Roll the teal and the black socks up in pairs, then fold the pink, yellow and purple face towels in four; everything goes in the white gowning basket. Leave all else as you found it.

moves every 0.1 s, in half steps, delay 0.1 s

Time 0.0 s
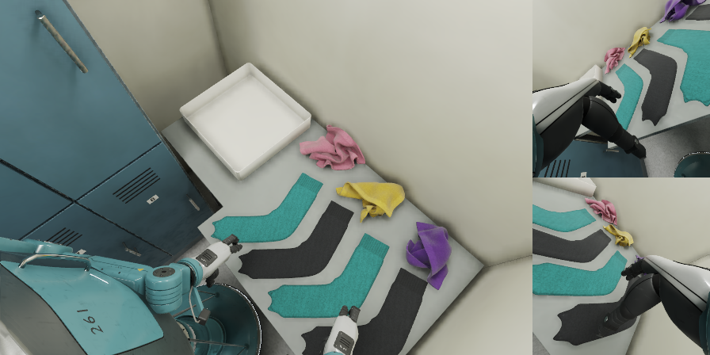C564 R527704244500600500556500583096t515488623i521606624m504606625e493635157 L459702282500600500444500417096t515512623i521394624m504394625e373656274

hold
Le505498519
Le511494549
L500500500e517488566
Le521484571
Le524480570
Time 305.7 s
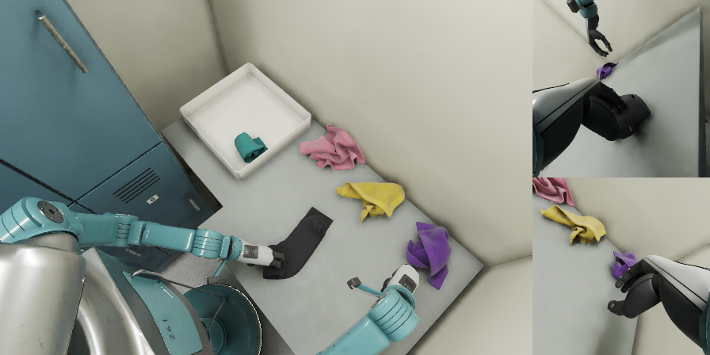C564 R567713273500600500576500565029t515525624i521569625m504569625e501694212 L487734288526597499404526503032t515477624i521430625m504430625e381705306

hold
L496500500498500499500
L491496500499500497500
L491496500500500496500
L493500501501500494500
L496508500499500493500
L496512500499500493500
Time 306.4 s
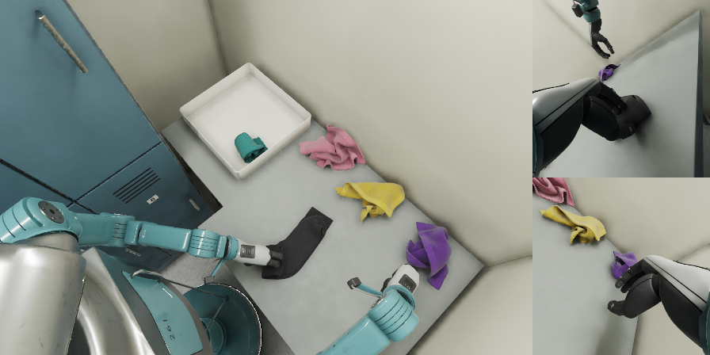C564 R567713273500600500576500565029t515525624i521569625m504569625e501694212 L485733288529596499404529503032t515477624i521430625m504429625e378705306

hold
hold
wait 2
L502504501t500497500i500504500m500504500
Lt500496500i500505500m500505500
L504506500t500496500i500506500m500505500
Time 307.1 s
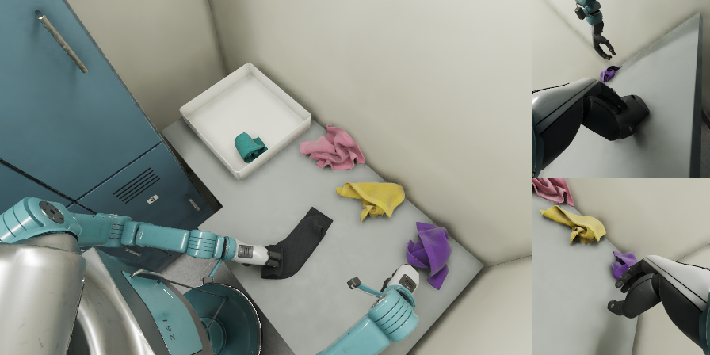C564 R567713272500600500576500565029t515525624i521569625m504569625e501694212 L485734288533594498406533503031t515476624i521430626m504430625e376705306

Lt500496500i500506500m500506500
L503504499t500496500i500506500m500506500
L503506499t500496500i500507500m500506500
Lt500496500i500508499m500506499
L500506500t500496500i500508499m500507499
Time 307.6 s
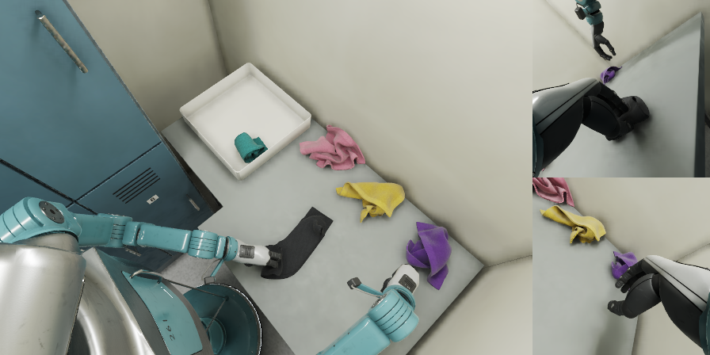C564 R567713272500600500576500565029t515525624i521569625m504569625e501694212 L486734288533594498406533503019t515470624i521436626m504436626e377705305

L500508500t500495500i500508499m500501499
L500508500t500495500i500502499
L500508500t500494500
Lt500494499
L502508501t500493499
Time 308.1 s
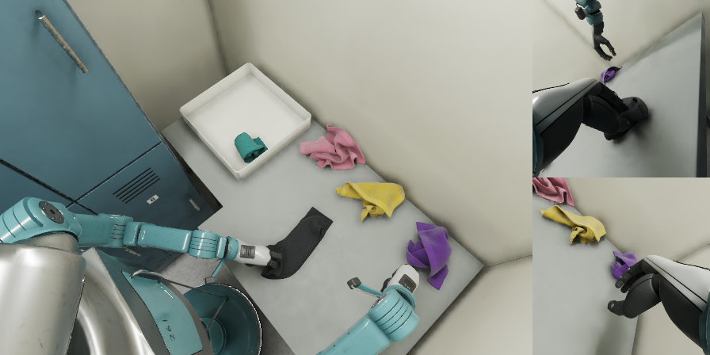C564 R567713272500600500576500565029t515525624i521569625m504569625e501694212 L487734288533594498406533503012t515466625i522440626m504437625e378705305

Lt500493499m500499500
L502506501
Lt500494498i499505499m500501500
Lt502484494i499513496m500506499
Lt503474488i499519493m501509497
Lt503472487i499520492m501510497
hold
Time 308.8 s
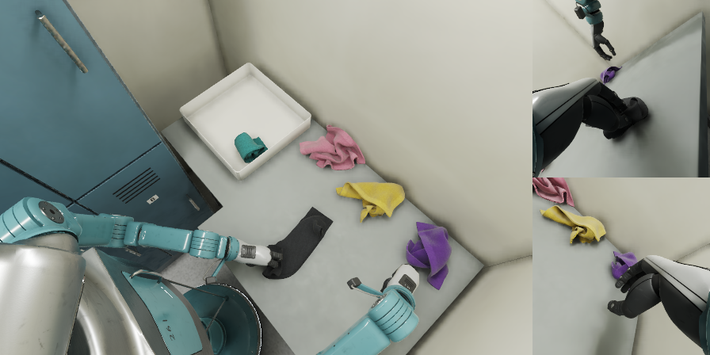C564 R567713272500600500576500565029t515525624i521569625m504569625e501694212 L487734288533594498406533503004t515459624i522441626m504438625e378705305

hold
Lm500509496
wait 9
L495506498500500504500
L491504496500498509500
L486502492501498513500
L482500490501498518500
L482496490501498522500
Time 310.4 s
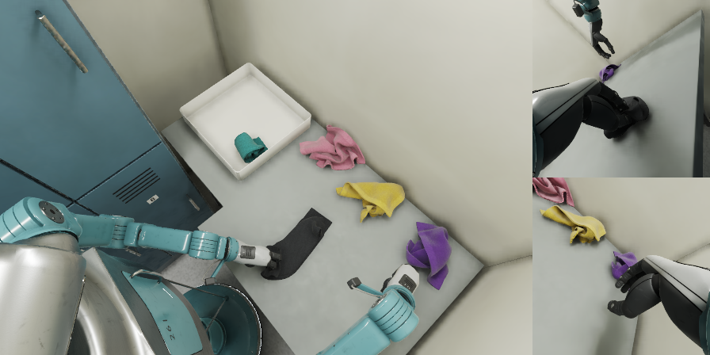C564 R567713272500600500576500565029t515525624i521569625m504569625e501694212 L486734288529596499404529502003t516458624i524441626m505439625e378705305

L486494492500496524500
L493492495499494522500
L501490498499490522500t503473487i496519492e540496504
L505488502497488521500e547492516
L509488504497488521500e548494510
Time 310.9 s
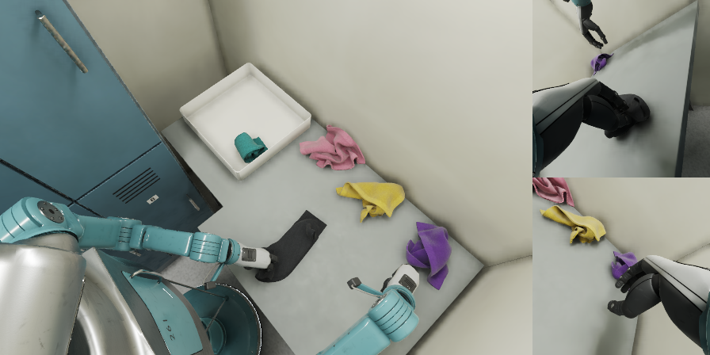C564 R567713272500600500576500565029t515525624i521569625m504569625e501694212 L482732286510599500401510497003t515459624i523441626m505439625e385705304

L509488504498488519500e548496499
L510486502498488519500i500520492e548492506
L512488503498488519500e550486515
L513490506496488518500e549486508
L511492505496488518500e546488499
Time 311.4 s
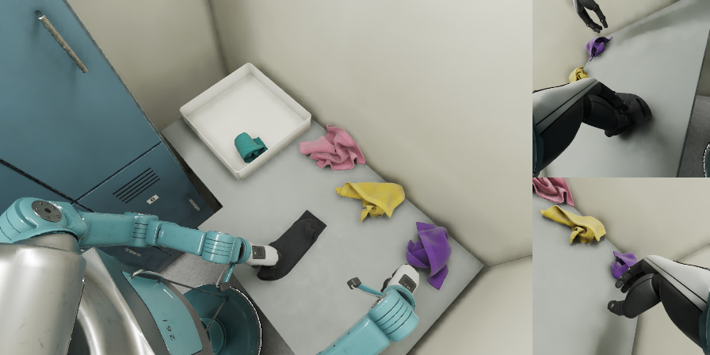C564 R567713273500600500576500565029t515525624i521569625m504569625e501694212 L484729287493600498401493486003t515459624i524442626m505440624e398703306

L512492503496488518500e547484503
L511494505496488518500e545478513
L510496507496486518500e541476520
L511498505495486517500e539476521
L511498505493486516500e537476521
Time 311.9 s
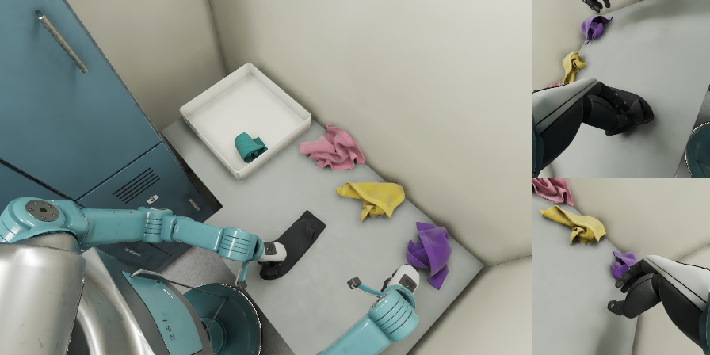C564 R567713273500600500576500565029t515525624i521569625m504569625e500694212 L486727288477597493406476475002t515459624i524443626m505440624e410698309

L511498505493486516500e533476519
L510500507493486516500e532476516
L510500507493486516500e532474516
L511498505493486516500e530472516
L511498505494488515500e530472516
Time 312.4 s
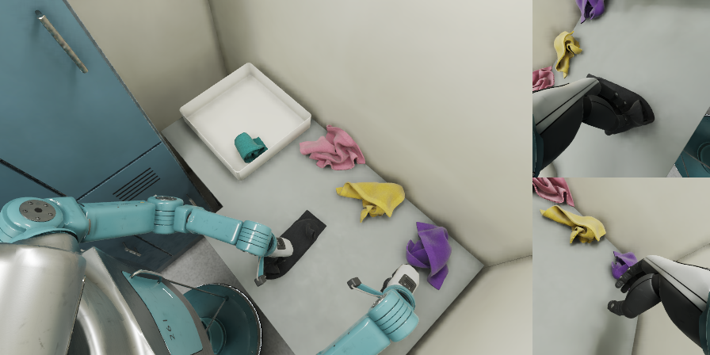C564 R567713273500600500576500565029t515525624i521569625m504569625e500694212 L489727289464592483415460465002t514459624i524443625m505440624e419692313

L512500507494488515500e528472515
L512502507491486516500e529472513
L512500507491486516500e529470508
L512500507493486516500e529468508
L513502506493486516500e530468507
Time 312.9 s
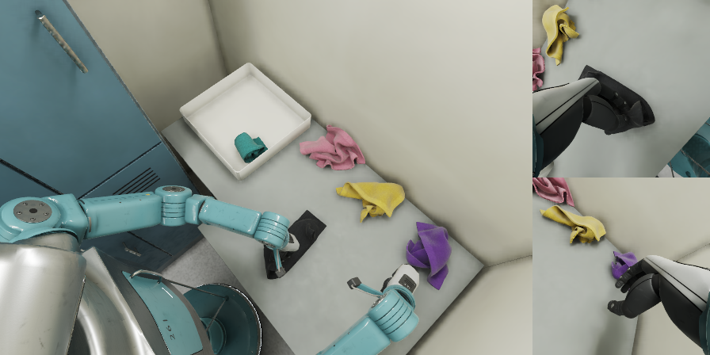C564 R567713273500600500576500565029t515525624i521569625m504569625e500694212 L491726290453584472427446459002t514459624i524443625m505440624e427684317

L514504508492486514500e528470506
L516504509490486513500e524470504
L516506509488486512500e525470502
L516510509488486512500e525470498
L518512510490486513500e529468493
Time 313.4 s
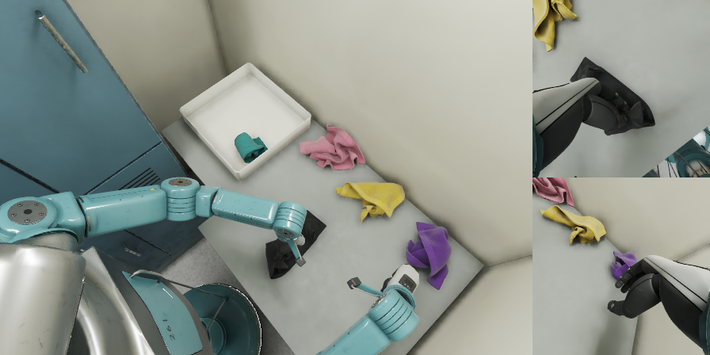C564 R567713273500600500576500565029t515525624i521569625m504569625e500694212 L495727292447574459441433455002t514459624i524444625m505440624e435676318

L518514510490486513500e532468488
L515514511490488513500t505473487e530470481
L513512510492490509500e528474477
L510510507493492506500e523478477
L507506503496494505500e518482484
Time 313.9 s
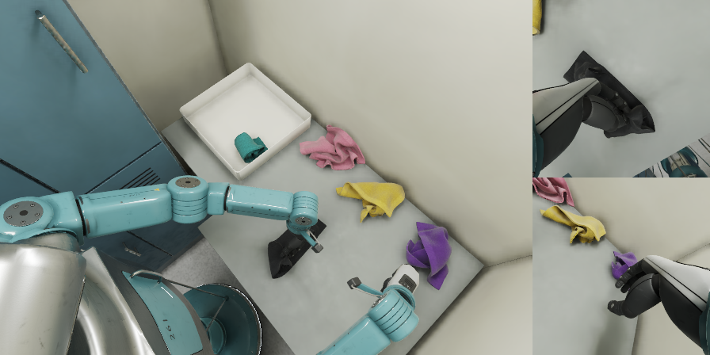C564 R567713273500600500576500565029t515525624i521569625m504569625e501694212 L499730294444563446455422456001t513458624i524445625m505440624e442667314

L504504502
Lm500508497
hold
hold
hold
L501500507507498494500i496516493
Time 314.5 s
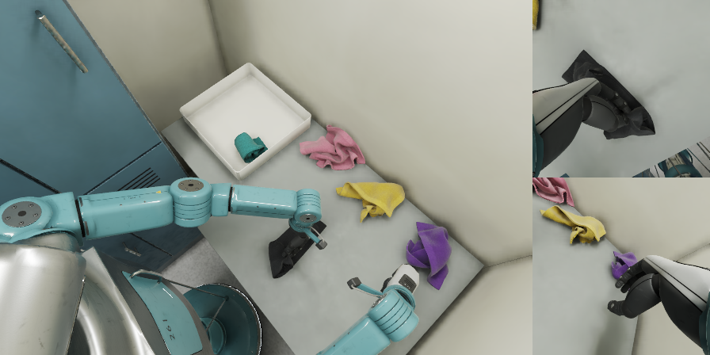C564 R567713273500600500576500565029t515525624i521569625m504569625e501694212 L500731294444561443457421457001t513458624i524445625m504440624e445665311

L503498512515498487500t505484492i496509495m500503498e476508540
L503500512515500485500t503504499i498495499m500495500e476502544
L507500510514500484500t503519501i499485501m500489501e485494535
L508502508515500487500t503522501i499484500m500488501e488492527
L509500508515500487500t501518501i499487501m500492501e490494522
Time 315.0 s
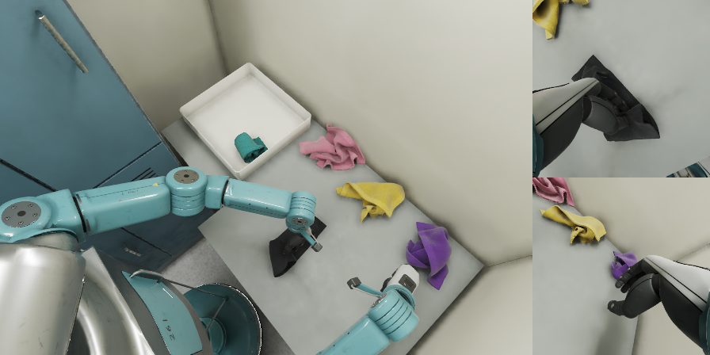C564 R567713273500600500576500565029t515525624i521569625m504569625e500694212 L501731297452572450450430449012t514464623i522439625m504435625e441666319

L509500510515500487500t500507500i499495500m500497500e489500519
L509500510515500485500t500501500i500499500e488500517
L509500510515500485500i500501500
L509498508513500486500
L509498510513500486500
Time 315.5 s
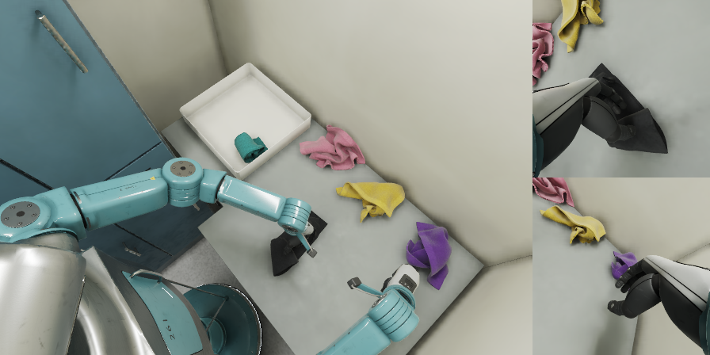C564 R567713273500600500576500565029t515525624i521569625m504569625e501694212 L504731300462584461442445440037t515479624i521427625m504427625e438665324

L509498508515500487500
L505498504
hold
hold
hold
hold
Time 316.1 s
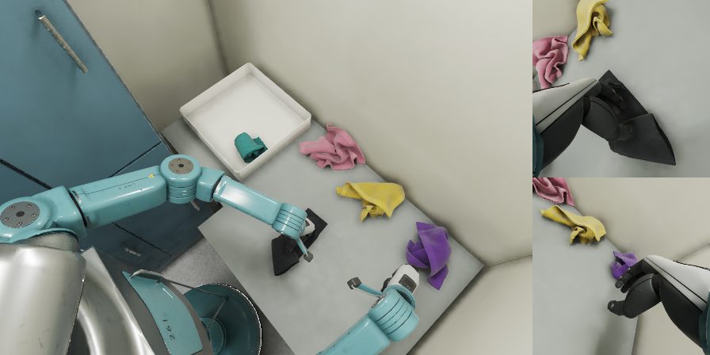C564 R567713273500600500576500565029t515525624i521569625m504569625e500694212 L506731302469590468438456436036t515479624i521428625m504427625e437665326

L502496501501500498500
L503492503
L504486506501500498500
L504480506503500499500
L503474503503500497500
L502472501503500497500
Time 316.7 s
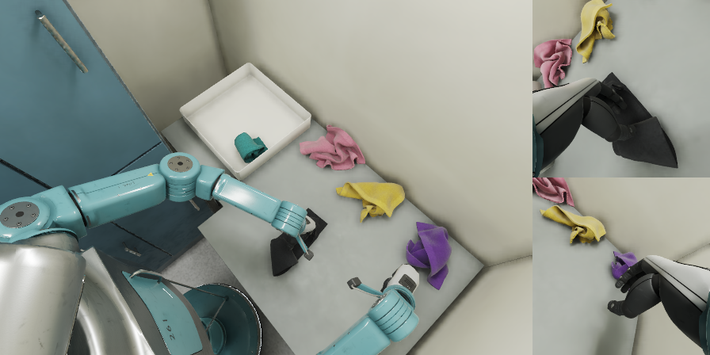C564 R567713273500600500576500565029t515525624i521569625m504569625e500694212 L507728303470590469437457435036t515479624i521428625m504427625e437664327

L501470498503500497500
L499470497503500497500
L499472497503500497500
L498476499
L498480499501500498500
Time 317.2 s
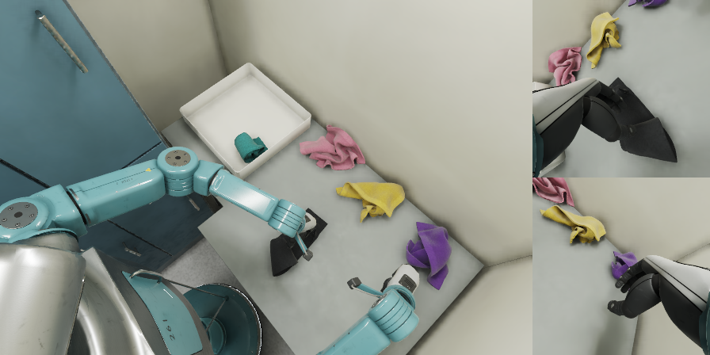C564 R567713273500600500576500565029t515525624i521569625m504569625e500694212 L507721302473592472436462434036t515479624i521428625m504427625e436661329

L498486499
hold
hold
hold
hold
L501500498e499508497
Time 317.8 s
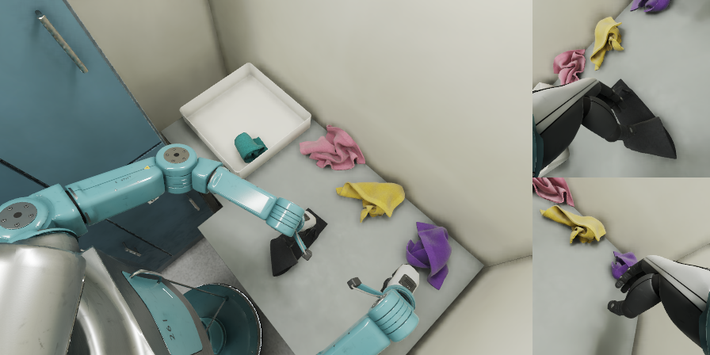C564 R567713273500600500576500565029t515525624i521569625m504569625e500694212 L507718302474593473436462433036t515479624i521428625m504427625e436660330

Le495532487
Le490552474
Le488556467
Le491554461
Le493550457
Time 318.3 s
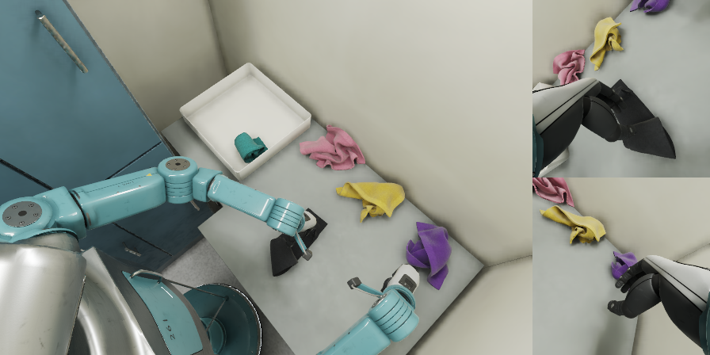C564 R567713273500600500576500565029t515525624i521569625m504569625e501694212 L507718302474593472436462434036t515479624i521428625m504427625e435669326

Le494546454
L500500500e497542448
Le498538445
Le498526455
hold
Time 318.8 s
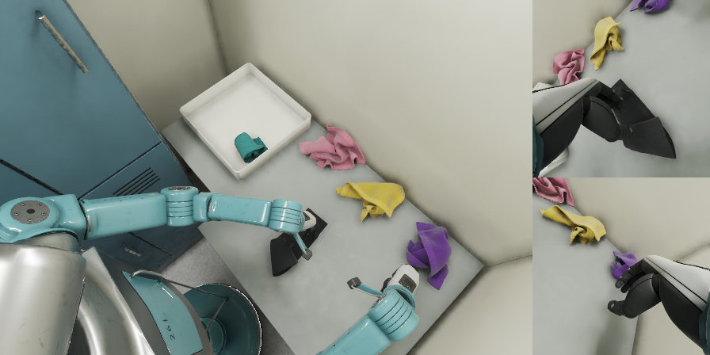C564 R567713273500600500576500565029t515525624i521569625m504569625e501694212 L507718302474593472436462434036t515479624i521428625m504427625e433681313

hold
hold
L498500499503502497500
L495500496504506495500e488506512
L490500493504510491500e481506524
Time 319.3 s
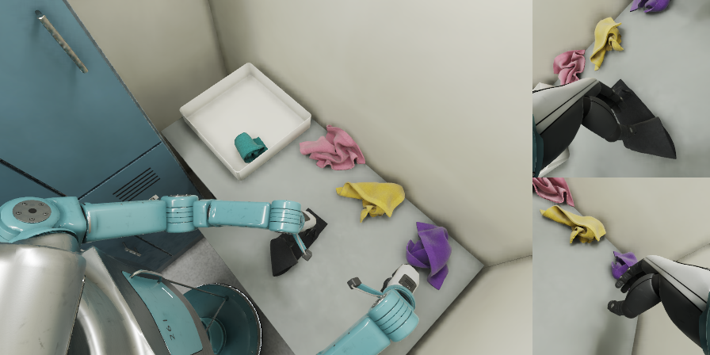C564 R567713273500600500576500565029t515525624i521569625m504569625e500694212 L507718302475593474435463434036t515479624i521428625m504427625e433682310

L488500493506514487500e473506532
L485502489509518484500e469508535
L482502486509518484500e466514529
L482502486509520484500
L481502487509520484500
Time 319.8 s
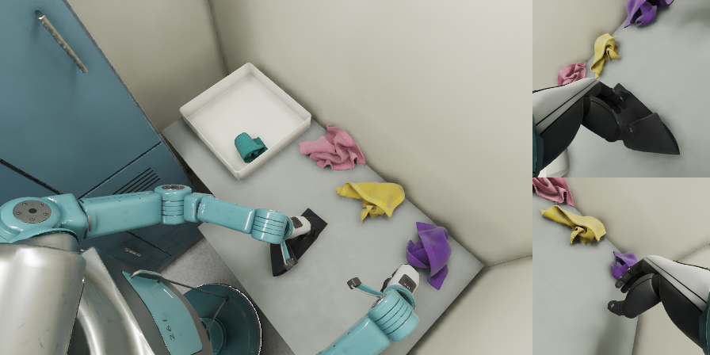C564 R567713273500600500576500565029t515525624i521569625m504569625e500694212 L503718300483597483423476441036t515479624i521428625m504427625e426685318

L481502487510520482500
L481502487508520482500
L481502487508520482500
L481502487509518484500
L481502487510518482500
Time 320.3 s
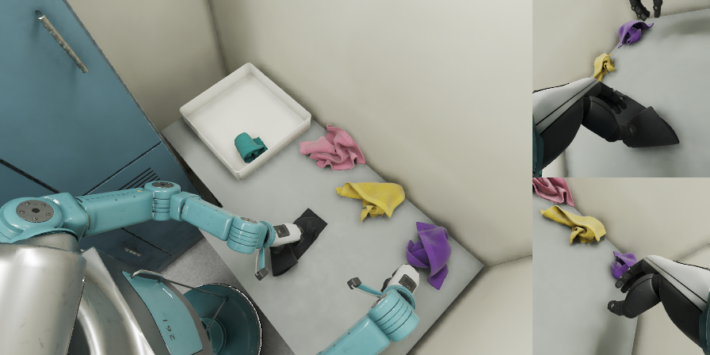C564 R567713273500600500576500565029t515525624i521569625m504569625e501694212 L499719297497600493411494455036t515479624i521428625m504427625e415689322

L481502487510520482500e459514508
L481502487510520482500e458514506
L483502488509520484500
L483504488508518486500
L484502491508514486500
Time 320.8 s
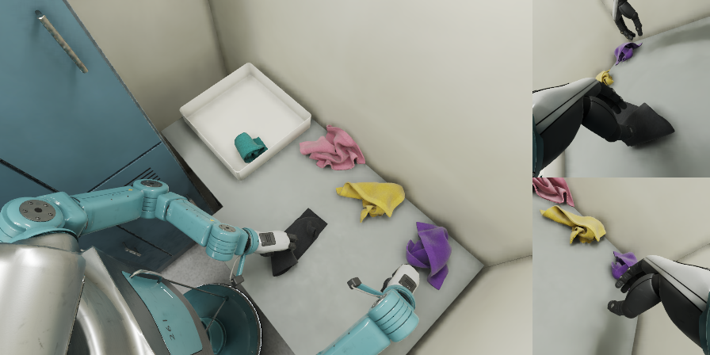C564 R567713273500600500576500565029t515525624i521569625m504569625e500694212 L495719294512599502405512472036t515479624i521428625m504427625e405692325

L488502493505512489500
L493502495503508493500
hold
hold
hold
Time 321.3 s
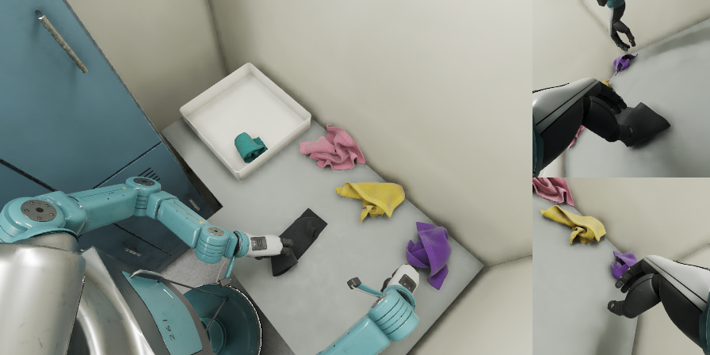C564 R567713273500600500576500565029t515525624i521569625m504569625e500694212 L493719293521598505404522482036t515479624i521428625m504427625e399693326

L498504499501500498500
L498510499500500496500
L498516499501500492500
L498524499500500489500
L497530501501500487500
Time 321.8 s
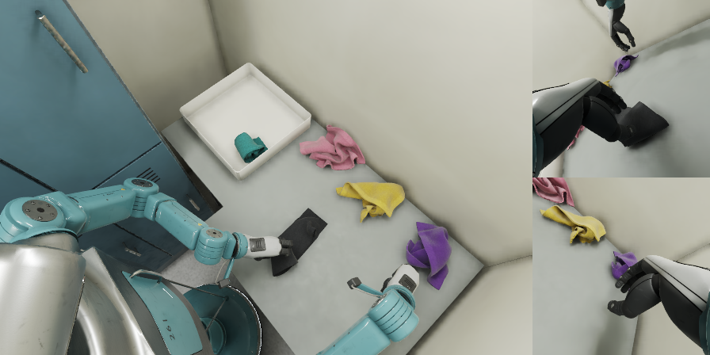C564 R567713273500600500576500565029t515525624i521569625m504569625e500694212 L492722292525597505405526482036t515479624i521428625m504427625e397694326

L496532500502500486500
L498532499502500490500
L498532499
L500530500501500498500
L500526500
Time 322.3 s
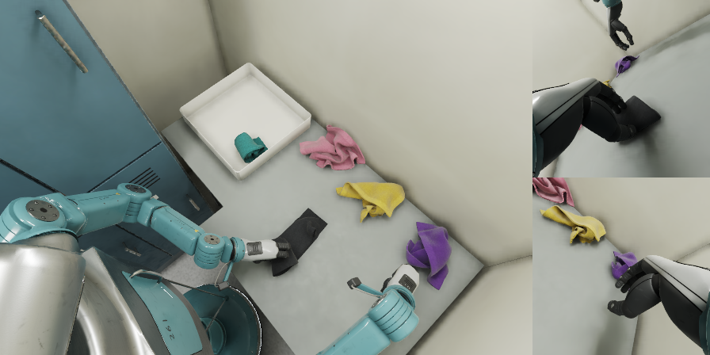C564 R567713273500600500576500565029t515525624i521569625m504569625e500694212 L492730292533594506407533482036t515479624i521428625m504427625e391697323

L500520500
L500512500
L500506500
hold
Lm500501500
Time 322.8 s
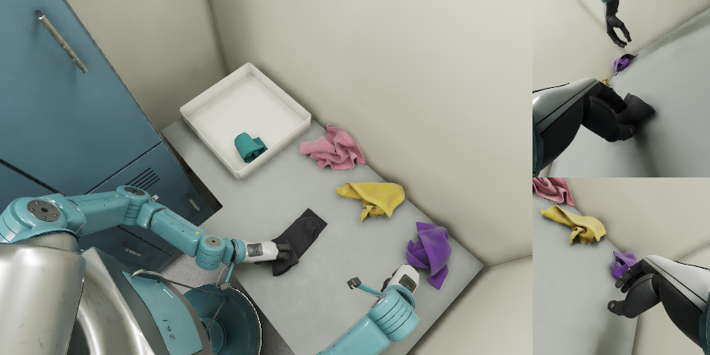C564 R567713273500600500576500565029t515525624i521569625m504569625e500694212 L492734293533594507408534482036t515479624i521428625m504428625e389698322

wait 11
L502502501t500496500i500505500m500505500
hold
L504502500t500496500i500505500m500505500
L504502500t500496500i500505500m500505500
L504502502i500506500m500505500
L502502501t500496500i500506500m500505500
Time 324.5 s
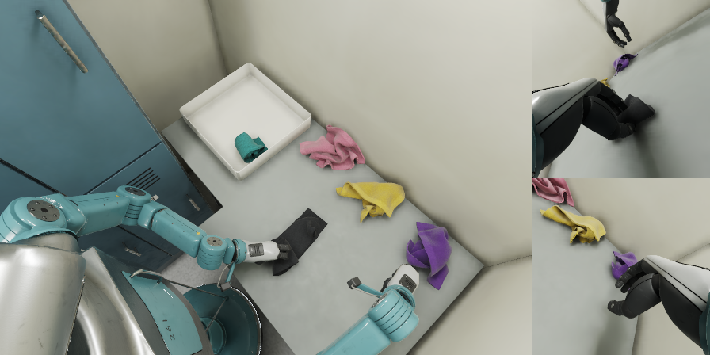C564 R567713273500600500576500565029t515525624i521569625m504569625e500694212 L493734293533594507408534482025t516474624i521434626m504434625e390698322

L502502501t499496500i500506500m500505500
Lt499495500i500507500m500506500
L502502501t500495500i500508499m500506499
Lt500494500i500509499m500507499
L500504500t500494499i500509499m500506499
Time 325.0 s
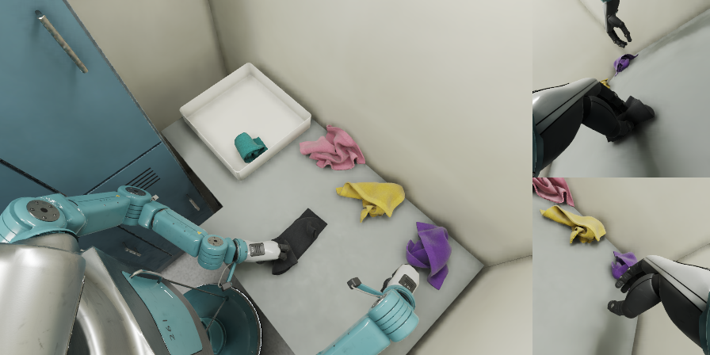C564 R567713272500600500576500565029t515525624i521569625m504569625e500694212 L494734293534594506408534482015t515471625i522441626m504440626e390698322

L500504500t500492499i499503499m500506499
L502504501t500495499i499505498m500502499
Lt501485496i499512496m500505498
Lt503475491i498519493m501509496
Lt504468487i498523490m501511495
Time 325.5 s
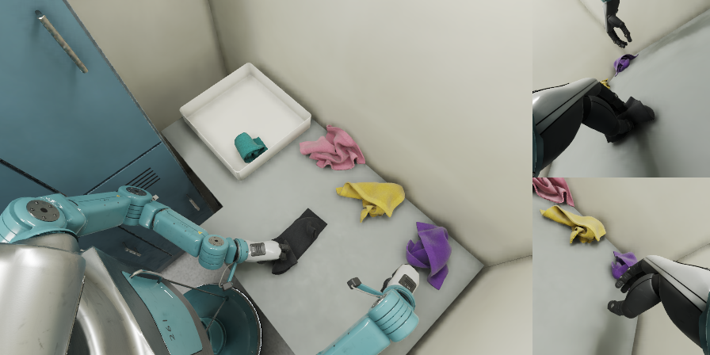C564 R567713272500600500576500565029t515525624i521569625m504569625e500694212 L494734293534594506408534482010t515468625i522444626m504442626e391698322

hold
hold
Li499523490m500510495
hold
Lm500511495
Lt504469487
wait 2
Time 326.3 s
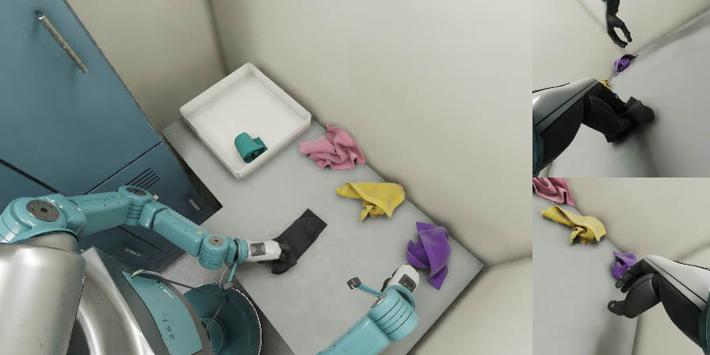C564 R567713273500600500576500565029t515525624i521569625m504569625e500694212 L494734293534594506408534482007t515467625i523446626m504444625e391698322

L495504498499500502500e502496505
L490502493498500505500
L484500486499498508500i496522490
L481498483497498512500
L479496482496498514500m501511495
L482494486498496514500i497523490
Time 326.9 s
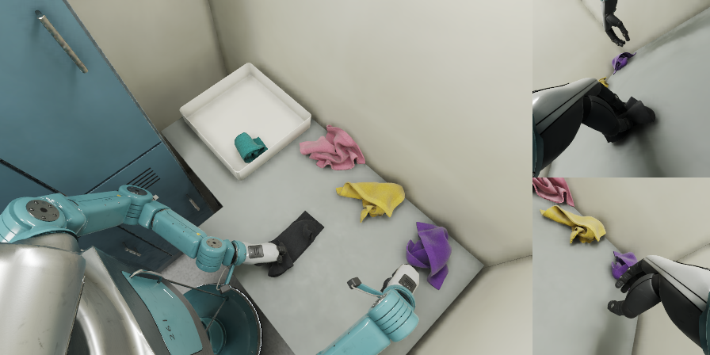C564 R567713273500600500576500565029t515525624i521569625m504569625e500694212 L491733291529596505406529481007t515467625i522446626m504444625e391698322

L489492491497494516500
L497490497495494517500t504468487
L502488501494492519500i498523489m500511495
L505488502494490519500
L507488503494490519500t505467486
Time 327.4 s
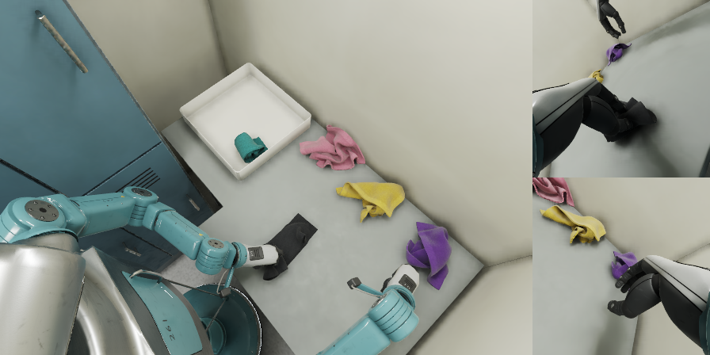C564 R567713273500600500576500565029t515525624i521569625m504569625e500694212 L488731289514599503404514475007t514468625i521447626m504445625e396697321

L508488506494490519500t505466486
L508486506494488519500
L508486506495488517500
L510490507495490517500
L509492508494490519500
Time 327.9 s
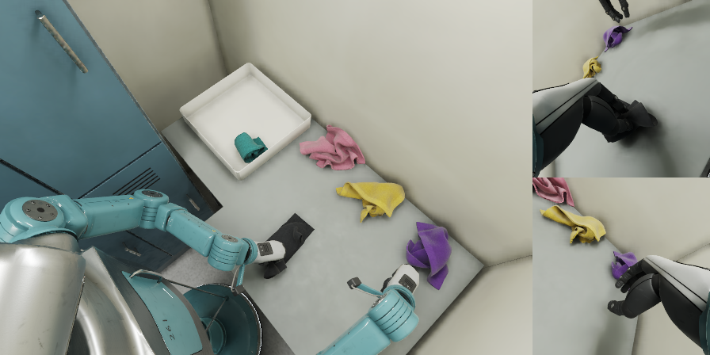C564 R567713273500600500576500565029t515525624i521569625m504569625e500694212 L490728290497600497406496465007t513469625i521448626m503445625e406696318

L509492508494490519500
L508496506492490518500
L508498506490488518500
L508498508490488518500
L508498508491488516500e527486499
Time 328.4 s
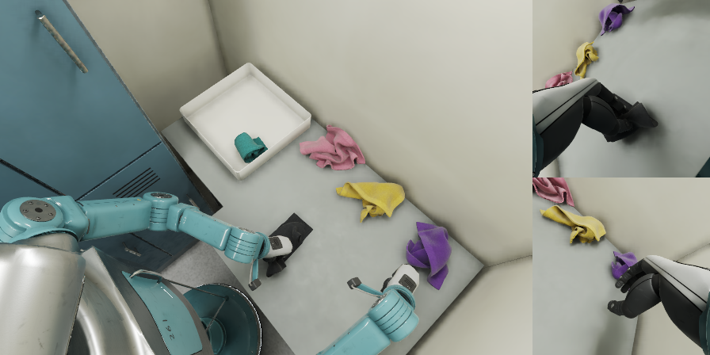C564 R567713273500600500576500565029t515525624i521569625m504569625e500694212 L491726291481598489412478457007t513469625i521449626m503446625e414693315

L508500508491488516500e526480509
L508500508489488515500e528476515
L509500508489490515500e528474517
L509500508488490517500e528472517
L509500508488488517500e527470514
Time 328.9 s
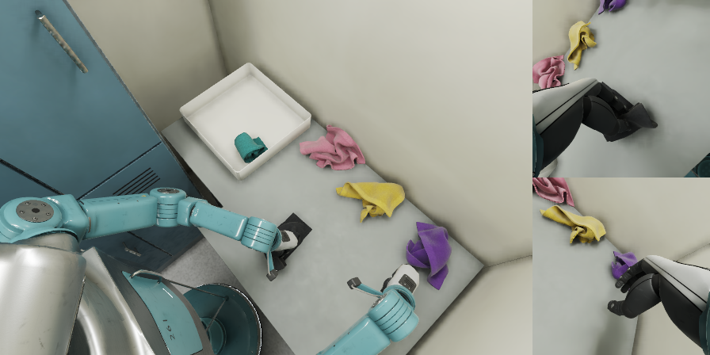C564 R567713273500600500576500565029t515525624i521569625m504569625e500694212 L493726293469592478421462451007t512469625i521449626m503446625e422688317

L508500508491488516500e525470513
L508500508491488516500e524470510
L509500510489488515500e524470510
L509500510488488517500e525468509
L509502510489488515500e524470506
